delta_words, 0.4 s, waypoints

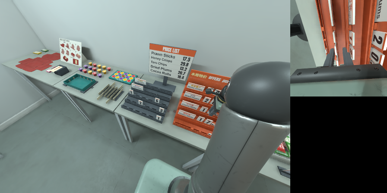R 415 514 342, -4 100 2, 42 0 91, 22. Base. Camera 684, 0 73 68, 100 0 0

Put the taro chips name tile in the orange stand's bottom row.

R left 124 up 19 away 82 tipaway 2 tipleft 5 B500500500
